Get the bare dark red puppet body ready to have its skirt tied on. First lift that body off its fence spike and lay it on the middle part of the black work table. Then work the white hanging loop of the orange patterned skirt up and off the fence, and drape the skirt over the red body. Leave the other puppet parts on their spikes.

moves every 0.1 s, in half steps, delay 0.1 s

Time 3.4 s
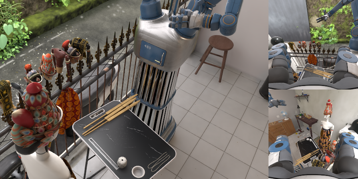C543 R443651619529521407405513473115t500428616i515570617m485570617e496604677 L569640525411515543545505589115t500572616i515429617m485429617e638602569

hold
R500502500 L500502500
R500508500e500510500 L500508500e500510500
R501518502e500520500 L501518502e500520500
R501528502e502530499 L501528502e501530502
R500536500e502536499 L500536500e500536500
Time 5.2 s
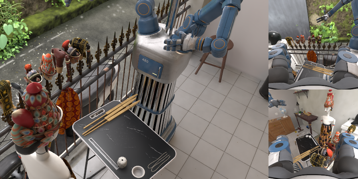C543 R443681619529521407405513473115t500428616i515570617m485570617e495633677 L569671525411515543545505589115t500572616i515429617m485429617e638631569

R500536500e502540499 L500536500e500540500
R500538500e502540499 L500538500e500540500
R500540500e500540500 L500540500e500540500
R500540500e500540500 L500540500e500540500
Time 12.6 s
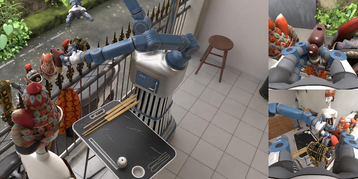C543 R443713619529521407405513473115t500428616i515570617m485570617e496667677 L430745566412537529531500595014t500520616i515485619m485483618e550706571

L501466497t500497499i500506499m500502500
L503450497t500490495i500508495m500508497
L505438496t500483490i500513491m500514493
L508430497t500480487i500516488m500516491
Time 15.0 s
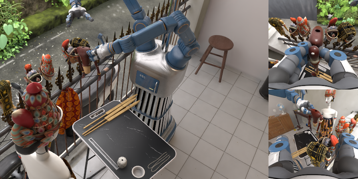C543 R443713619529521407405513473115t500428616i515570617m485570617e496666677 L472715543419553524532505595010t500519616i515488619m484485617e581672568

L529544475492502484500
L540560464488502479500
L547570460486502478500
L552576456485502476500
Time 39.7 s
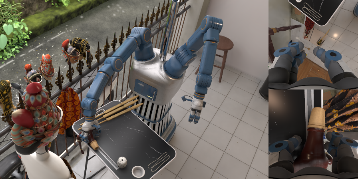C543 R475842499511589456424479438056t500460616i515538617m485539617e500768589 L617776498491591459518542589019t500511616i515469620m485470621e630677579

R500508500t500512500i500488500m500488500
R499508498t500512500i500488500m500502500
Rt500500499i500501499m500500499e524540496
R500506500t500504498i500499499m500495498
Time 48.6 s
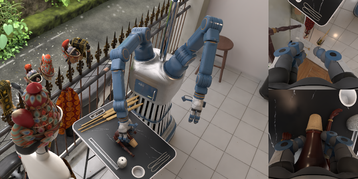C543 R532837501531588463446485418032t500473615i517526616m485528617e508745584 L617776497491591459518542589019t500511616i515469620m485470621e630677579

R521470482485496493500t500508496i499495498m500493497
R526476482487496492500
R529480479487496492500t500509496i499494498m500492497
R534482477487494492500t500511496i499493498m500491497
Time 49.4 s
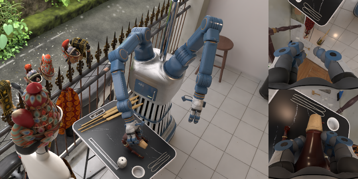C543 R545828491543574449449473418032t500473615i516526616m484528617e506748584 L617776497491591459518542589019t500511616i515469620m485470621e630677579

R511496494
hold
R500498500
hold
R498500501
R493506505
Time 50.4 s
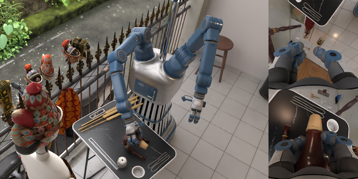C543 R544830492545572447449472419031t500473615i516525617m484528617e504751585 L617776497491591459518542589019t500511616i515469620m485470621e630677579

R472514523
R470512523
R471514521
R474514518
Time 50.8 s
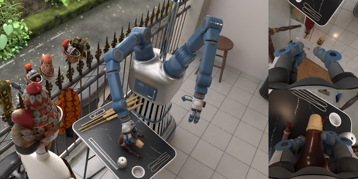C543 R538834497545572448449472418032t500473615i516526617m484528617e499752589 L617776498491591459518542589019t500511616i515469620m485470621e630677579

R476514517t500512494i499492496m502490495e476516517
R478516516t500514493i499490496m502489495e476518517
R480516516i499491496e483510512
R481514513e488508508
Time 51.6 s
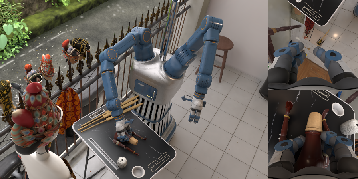C543 R530839503545572447448473419032t500472616i516525616m486527617e491757594 L617776498491591459518542589019t500511616i515469620m485470621e630677579

Ri499492497m497490495
R494514502499498503500
hold
hold
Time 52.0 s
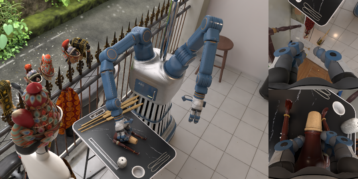C543 R529839503545572448449473418033t500471616i517525615m487527617e491757594 L617776498491591459518543589019t500511616i515469620m485470621e630677579

R494506502t500512494i499494498m498492497 Lt500507500i500512497m500511496
R494500502t500504498i500498499m499497499 Lt500515500i500507497m500505496
R496498501t500499500i500501500m500501500 Lt500519501i500500498m500498497
R498500501t500499500 Lt500518500i500490499m500489499
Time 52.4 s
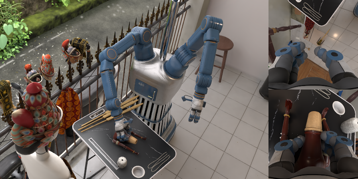C543 R529839503545572448449473418033t500471616i517525616m487528617e490756595 L617776498491591459518542589018t500516616i515474619m485476619e630677579

Rt500498500i500502500m500502500 Lt500520500i500484500m500483500
R500498500t500498500i500503500m500502500 Lt500521500i500481500m500481500
R498484501t500494500i500507501m500506500
R497468503t500487499i499513501m499511500
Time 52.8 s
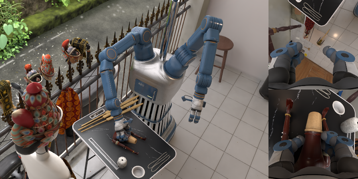C543 R528839504545572448449472418038t500468616i517527615m487530617e490756595 L617776497491591459518542589052t500538616i515463618m485463618e630677579

R496456508t500484499i499518501m498516500
R494450508501498502500i499515501
R492450507503496503500
R488452508503494503500t500497500
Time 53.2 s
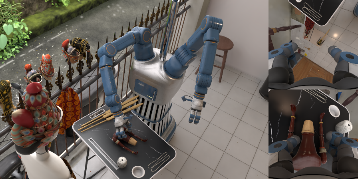C543 R527830505545573448450472418064t500455616i516541617m486542617e488748596 L617776498491591459518542589071t500547616i515454618m485454618e630677579

R479448514507488508500i499503500
R469440520512482515500
R463434522515476518500
R461432522517472519500
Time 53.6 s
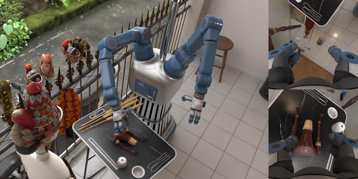C543 R522818508544578456459474413071t500452616i515546617m485546617e488737598 L617776498491591459518542589071t500548616i515454618m485454618e630677579

R459434523517472519500
R459438523517472519500
R456450526518472521500
R453462528518472521500
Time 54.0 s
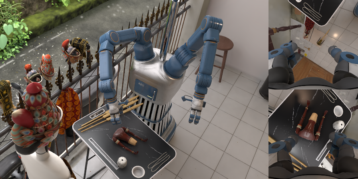C543 R514804513539589475482481403072t500452616i515546617m485546617e492728598 L617776498491591459518542589071t500548616i515454618m485454618e630677579

R449476531517474519500
R446490534517474519500
R444496535516472522500
R444500535516472522500
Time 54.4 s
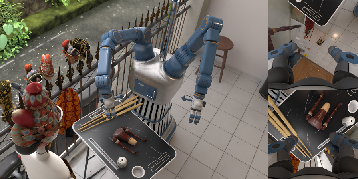C543 R502798520528596495504493400072t500452616i515546617m485546617e495726597 L617776498491591459518542589071t500548616i515454618m485454618e630677579

R444500535517472519500
R444500535517472519500
R444502535516474522500
R445502537518474521500
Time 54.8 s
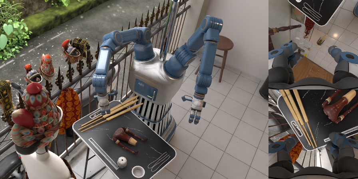C543 R490798527512599512526508404072t500452616i515546617m485546617e496726595 L617776497491591459518542589071t500548616i515454618m485454618e630677579

R445500537518472521500
R444502535516472520500
R444500535516474520500e495498504
R444500535518474521500e496500506
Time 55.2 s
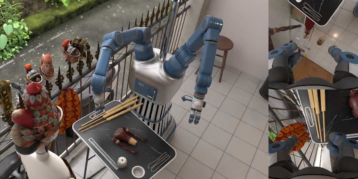C543 R476798536490596526544528415072t500452616i515546617m485546617e497726595 L617776497491591459518542589071t500548616i515454618m485454618e630677579

R445500537518472521500
R445500537516472520500
R445500537516474520500
R443502537516474522500
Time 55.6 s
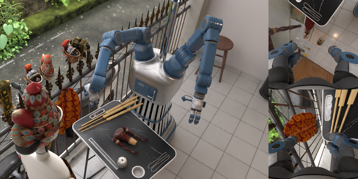C543 R463799544469589534555546430072t500452616i515546617m485546617e496724597 L617776497491591459518542589071t500548616i515454618m485454618e630677579

R444500535516472522500
R446500534517472519500
R450500533515476518500
R455500529512480517500
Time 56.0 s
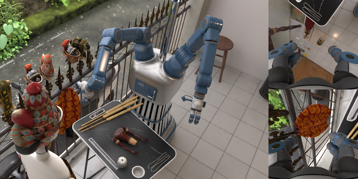C543 R453799551451579536559561447072t500452616i515546617m485546617e495721599 L617776497491591459518542589071t500548616i515454618m485454618e630677579

R468500522511484513500
R478500516507488508500
hold
hold
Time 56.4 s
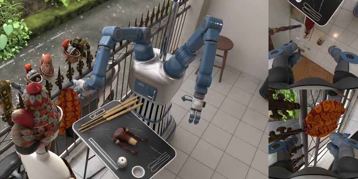C543 R445799556439571535559570460072t500452616i515546617m485546617e494719600 L617776497491591459518542589071t500548616i515454618m485454618e630677579

hold
R493506505t500505500i500495500m500495500
R483516510
R472528516501500502500t500505500i500495500m500495500
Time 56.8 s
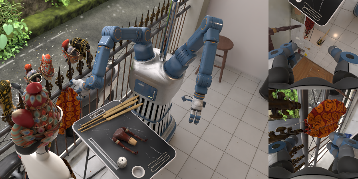C543 R443800557439571535559570460069t500454616i515545617m485545617e494719601 L617776497491591459518542589071t500548616i515454618m485454618e630677579

R467534520t500505500i500495500m500495500
R469532520t500505500i500495500m500495500
R473528518t500505500i500495500m500495500
R476526515t500505500i500495500m500495500
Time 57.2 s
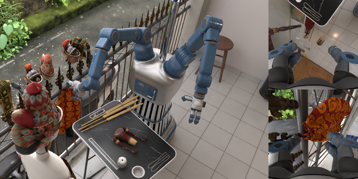C543 R437807561438570536558571460058t500459616i515540617m485540617e491723601 L617776498491591459518542589071t500548616i515454618m485454618e630677579

R477526513t500505500i500495500m500495500
R481522511t500505500i500495500m500495500
R484518510t500505500i500495500m500495500
R492510507t500505500i500496500m500495500
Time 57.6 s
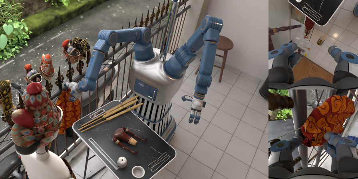C543 R432813564438570535558571460048t500464616i515534617m485535617e488727602 L617776497491591459518542589071t500548616i515454618m485454618e630677579

Rt500505500i500496500m500495500
R499502503t500505500i500496500m500495500
Rt500505500i500496500m500495500
Rt500505500i500496500m500495500
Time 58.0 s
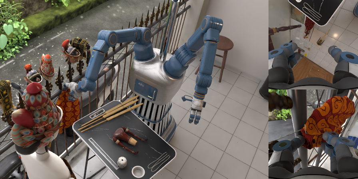C543 R431813564438570535558571461038t500469616i515530617m485530617e488728602 L617776498491591459518542589071t500548616i515454618m485454618e630677579

Rt500505500i500496500m500495500
Rt500504500i500496500m500495500
Rt500505500i500496500m500495500
Rt500505500i500495500m500495500
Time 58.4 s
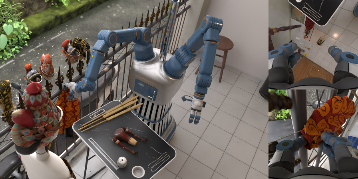C543 R431814565438570535558571460029t500474616i515526617m485525617e488728602 L617776498491591459518542589071t500548616i515454618m485454618e630677579

Rt500505500m500495500
Rt500505500i500495500m500495500
Rt500505500i500495500m500495500
Rt500505500i500495500m500495500
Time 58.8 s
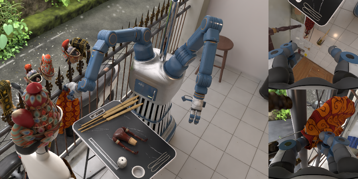C543 R431814564438570535558571460019t500480616i515522617m485520618e488728602 L617776498491591459518542589071t500548616i515454618m485454618e630677579

Rt500505500i500495500m500495500
Rt500505500i500495500m500494500
Rt500505500i500495500m500493503
Rt500505500i500494501m500493502
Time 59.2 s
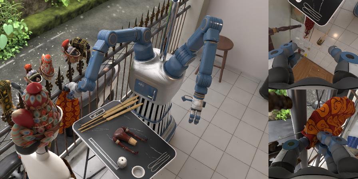C543 R431814564438570535558571460009t500485616i515517618m485515618e488728602 L617776498491591459518542589071t500548616i515454618m485454618e630677579

Rt500505500i500493503m500492500
Rt500505500i500493502
Rt500506499i500492499m500494497
Rt500506500i500492497
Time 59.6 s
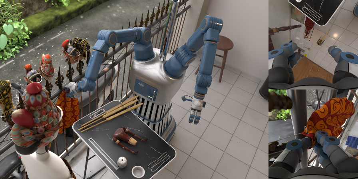C543 R431814564438570535558571460000t500490616i515511621m485508620e488728602 L617776498491591459518542589071t500548616i515454618m485454618e630677579

hold
Rt500502499
Rt500500498
Rm501501500
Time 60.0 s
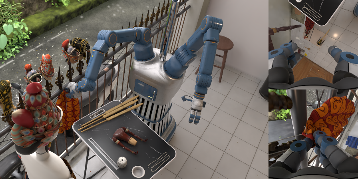C543 R431814564438570535558571460000t500492617i515509620m484509620e488728602 L617776498491591459518542589071t500548616i515454618m485454618e630677579

Rm501501501
Rt500504498i500499500m501500500
Rt500512493i500493496m500492496
Rt500518486i500486491m500485490
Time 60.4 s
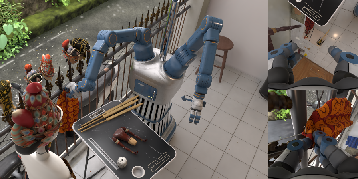C543 R431814564438570535558571460000t500492616i515508620m485509620e488728602 L617776498491591459518542589071t500548616i515454618m485454618e630677579

Rt500521483i500482488m500482488
hold
Rm503484490
Rt500517486i494487491
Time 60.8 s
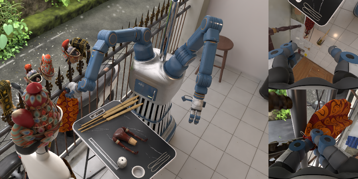C543 R431814564438570535558571460000t500498613i522500615m480505617e488728602 L617776498491591459518542589071t500548616i515454618m485454618e630677579

Ri493491494m506486491
Rt500514488m506486491
Rt500514488
hold
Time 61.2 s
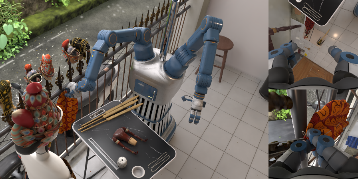C543 R431814564438570535558571460000t500500612i523496612m478504617e488728602 L617776498491591459518542589071t500548616i515454618m485454618e630677579

R501500502t500515488m507485490
R498498511500502500500i492492495m507484489
R495496521e489490517
R499494528t500515487
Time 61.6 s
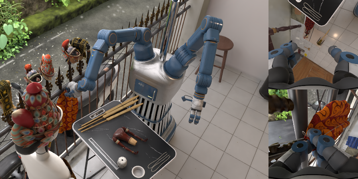C543 R431813566439570536558571460000t500501612i523496612m477502616e488727602 L617776497491591459518542589071t500548616i515454618m485454618e630677579

R507492531
R511488532501500502500
R513484531503500503500i492492494
R515478529506500506500
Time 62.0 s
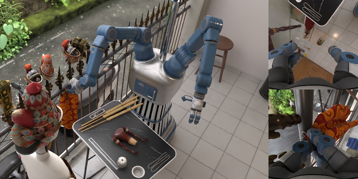C543 R432811573438570536557572460000t500502612i523496612m477500615e486722606 L617776497491591459518542589071t500548616i515454618m485454618e630677579

R518472526508502512500
R521464522511502519500
R520456520515500524500
R518452515518500526500
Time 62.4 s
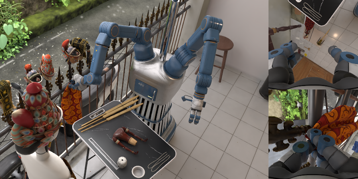C543 R436805578431559541549580466000t500502612i523496612m477500615e490717607 L617776497491591459518542589071t500548616i515454618m485454618e630677579

R514452510520500525500
R513450506520500525500
R512448504518502526500
R508448504515502524500
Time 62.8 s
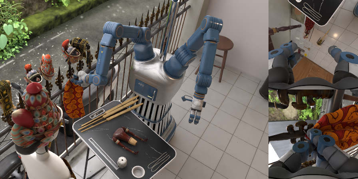C543 R440794580421539548532592478000t500502612i523496612m477500615e496714603 L617776497491591459518542589071t500548616i515454618m485454618e630677579

R507448502514500522500
R508452499512500517500
R511458496508500510500
R513464495e506486506
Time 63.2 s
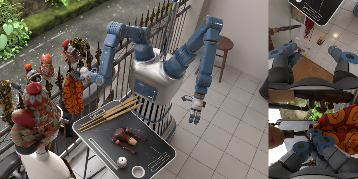C543 R441783580417522551518598487000t500502612i523496612m477500615e501712600 L617776497491591459518542589071t500548616i515454618m485454618e630677579

R513472495
R508484497
hold
hold
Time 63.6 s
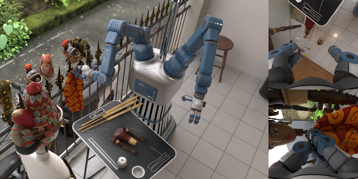C543 R444778579417521551517598488000t500502612i523496612m477500615e502709601 L617776498491591459518542589071t500548616i515454618m485454618e630677579

hold
hold
hold
hold
